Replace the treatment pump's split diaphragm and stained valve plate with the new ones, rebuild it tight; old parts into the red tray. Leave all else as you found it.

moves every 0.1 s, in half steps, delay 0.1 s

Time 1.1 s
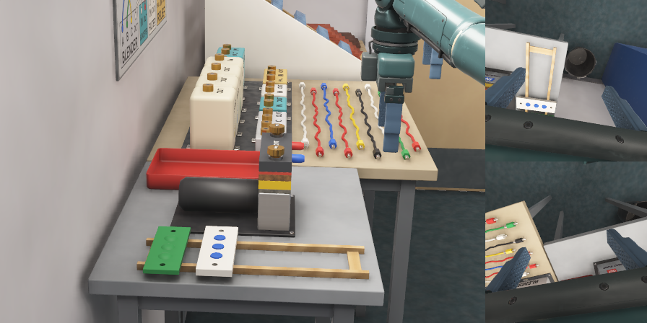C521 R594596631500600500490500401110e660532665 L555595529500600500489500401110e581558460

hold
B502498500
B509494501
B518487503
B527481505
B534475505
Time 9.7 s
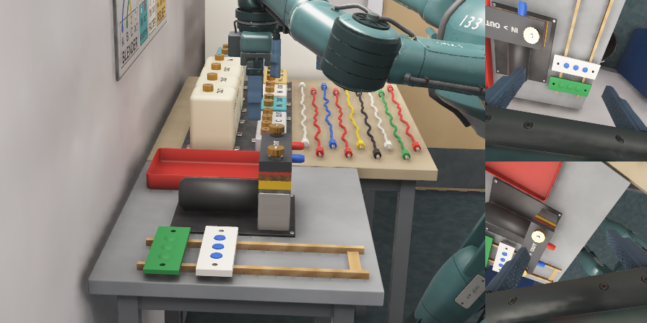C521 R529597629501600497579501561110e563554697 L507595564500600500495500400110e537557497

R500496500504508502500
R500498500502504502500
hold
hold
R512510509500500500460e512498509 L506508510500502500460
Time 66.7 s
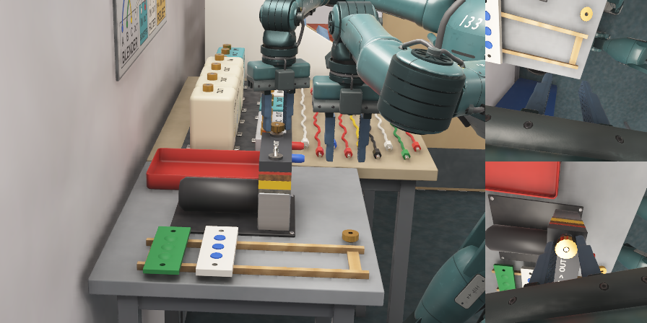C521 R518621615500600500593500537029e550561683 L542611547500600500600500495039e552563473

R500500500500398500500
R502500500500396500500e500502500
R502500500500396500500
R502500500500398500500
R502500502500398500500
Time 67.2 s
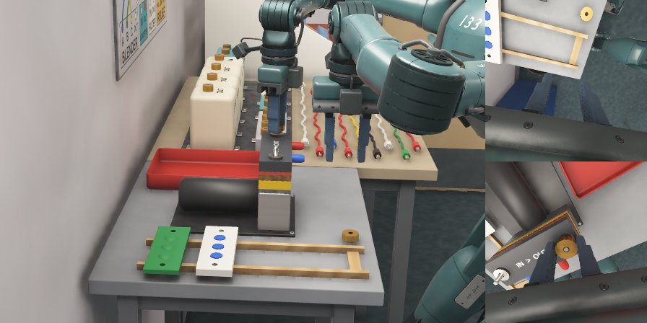C521 R518621614500600500524500597029e549562683 L542611547500600500600500495039e552563473

R502500502500396500500
R502500502500396500500e502500504
R502500502498398500500
R502500502500398500500
R502500502500396500500
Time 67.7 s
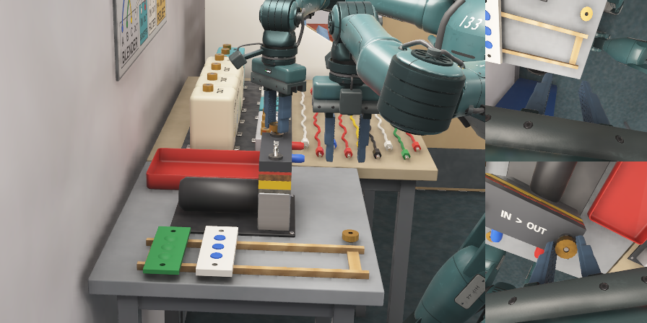C521 R518621614500600500434500575029e549564683 L542611547500600500600500495039e552563473

R502500504500396500500
R500500504500398500500
R500500504500398500500e502500504
R500500504500398500500
R500500504500398500500
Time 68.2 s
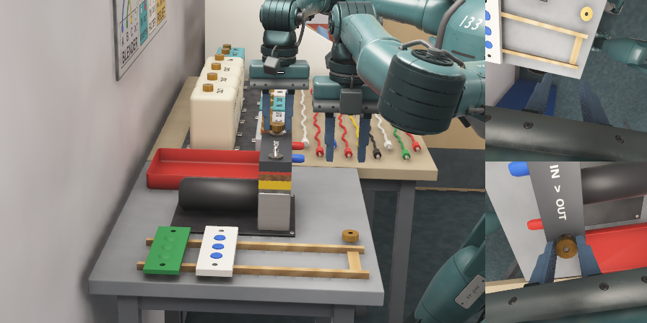C521 R518621614500600500401500487029e549565683 L542611547500600500600500495039e552563473

R500500504500398500500
R498500504500396502500
R498500504500396502500
R498500502500398502500e502498504
R498500502500398502500
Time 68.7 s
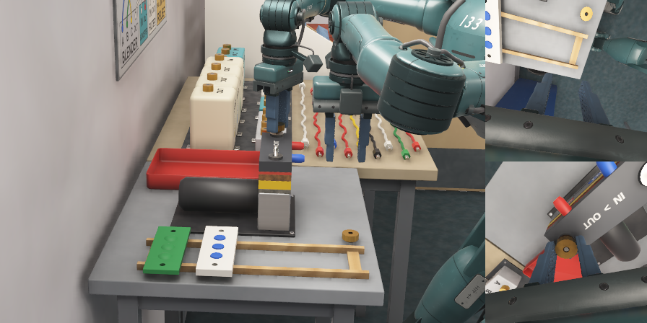C521 R519621614500600500455500411029e549567683 L542611547500600500600500495039e552563473

R498500502500398502500
R498500502500398500500
R498500502500396500500
R498500502500396502500
R498500500498404500500e502500504
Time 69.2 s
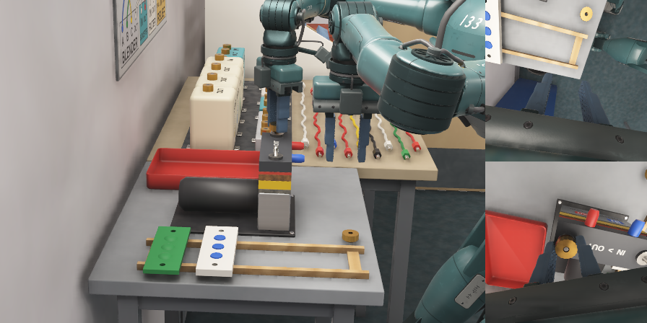C521 R519621614500600500548500412029e549568683 L542611547500600500600500495039e552563473

R498500500500440500500
hold
hold
hold
R500500500500502500510
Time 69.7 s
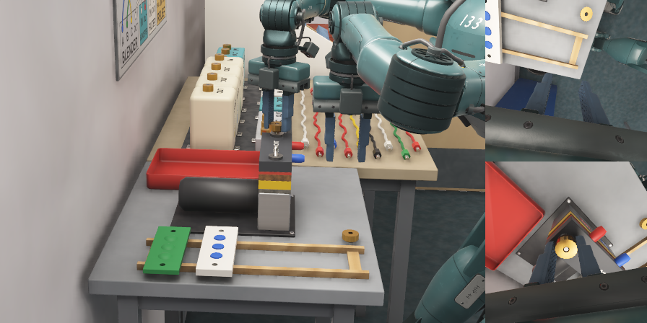C521 R518621615500600500582500443029e549568683 L542611547500600500600500495039e552563473

R500500500500510500507
R500500500500546500500
R500500500500586500500
R500500500500606500500
R500500500500610500500e500492498
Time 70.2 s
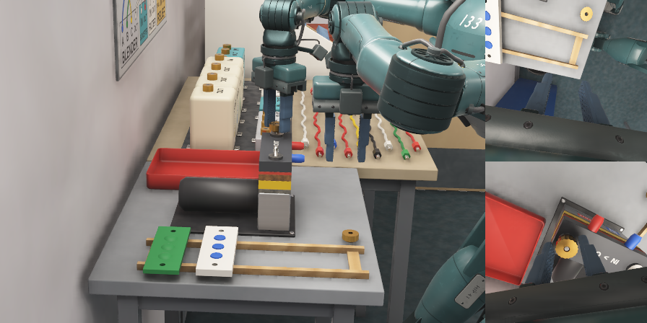C521 R518621615500600500549500413036e549568683 L542611547500600500600500495039e552563473

R500500500500610500500
R500500500500610500500
R500498500500610500500
R500500500500612500500
R500500500500612500500e500490498
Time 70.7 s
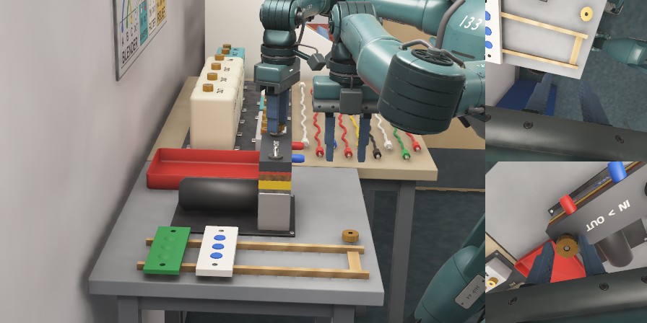C521 R518621615500600500450500413036e549567683 L542611547500600500600500495039e552563473

R500500500500610500500
R500500500500610500500
R500500500500610500500
R500500500500610500500
R500500500500610500500
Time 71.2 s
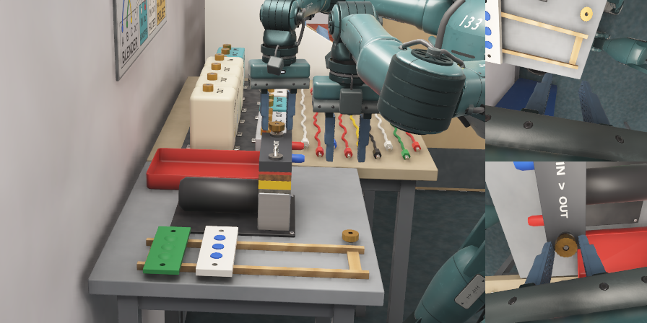C521 R518621615500600500400500500036e549565683 L542611547500600500600500495039e552563473

R500500500500612500500e500492498
R500500500500612500500
R500500500500610500500
R500500500500610500500
R500500500500610500500e502490502
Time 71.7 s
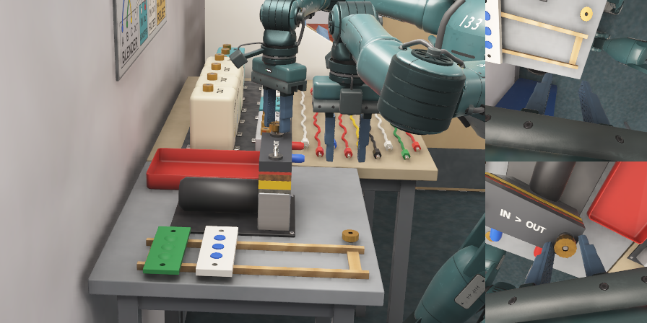C521 R518621615500600500450500586036e549564683 L542611547500600500600500495039e552563473

R500500500500610500500
R500500500500610500500
R500500500500610500500
R500500500500610500500
R500500500500612500500e500488496
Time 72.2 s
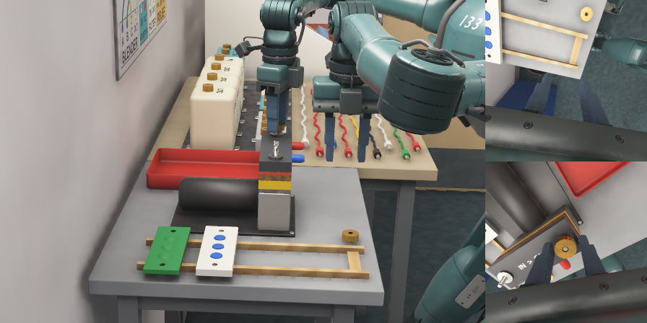C521 R518621615500600500549500587036e549562683 L542611547500600500600500495039e552563473

R500500500500612498500
R500498500500602498500
R500500500500564500500
hold
R500500500500504500500
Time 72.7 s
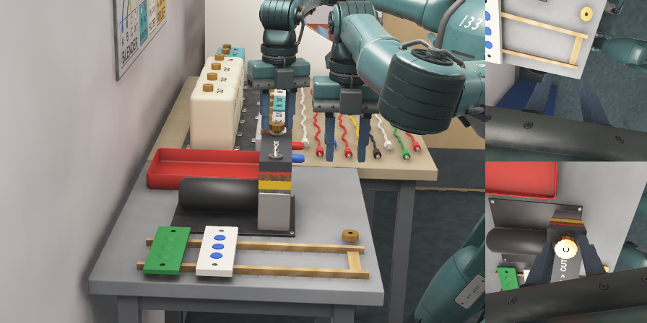C521 R518621615500600500597500524036e550560683 L542611547500600500600500495039e552563473

R500500500500500500464
hold
hold
hold
R500500500500492500500
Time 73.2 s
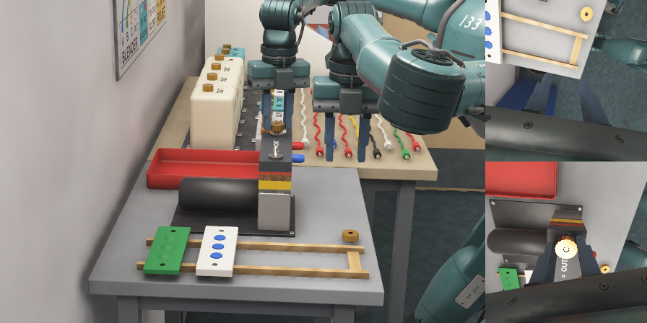C521 R518621615500600500597500524029e550560683 L542611547500600500600500495039e552563473

R500500500500456500500
R500500500500416500500
R500500500500398500500
R502500500500396500500e500500500
R502500500500396500500
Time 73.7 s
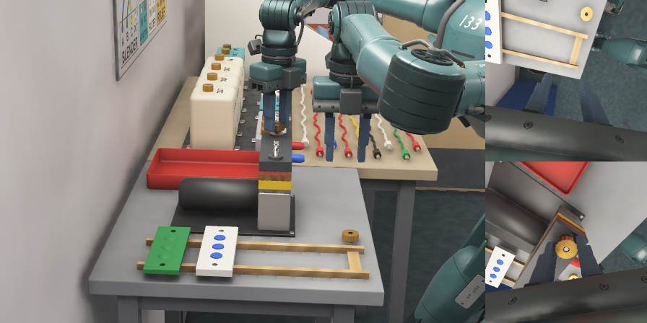C521 R518621615500600500565500576029e549562683 L542611547500600500600500495039e552563473

R502500500500396500500
R502500500500394500500
R502500502500394500500
R502500502500396500500
R502500502500396500500
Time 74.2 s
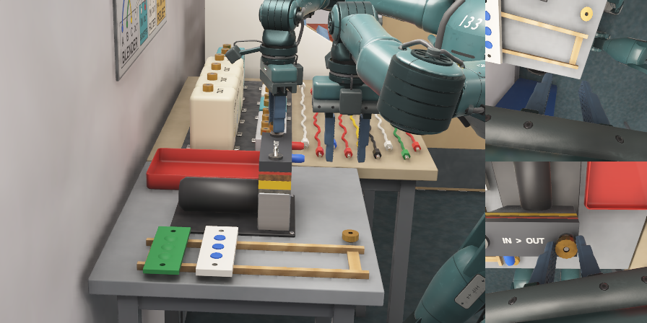C521 R518621614500600500472500596029e549563683 L542611547500600500600500495039e552563473

R502500502500394500500e502500504
R502500502500394500500
R502500504500396500500
R502500504500396500500
R500500504500394500500
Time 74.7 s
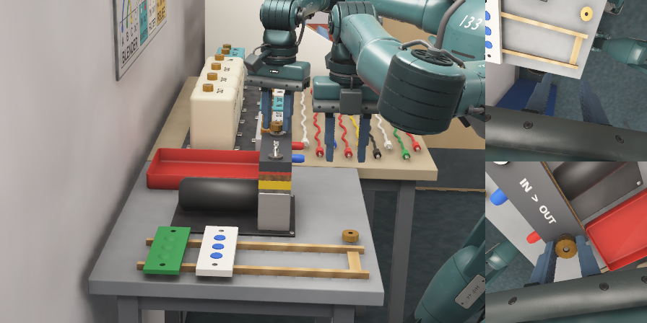C521 R518621614500600500404500529029e549564683 L542611547500600500600500495039e552563473

R500500504500394500500
R500500504500396500500e502500504
R500500504500396500500
R500500504502396500500
R498500504500396502500
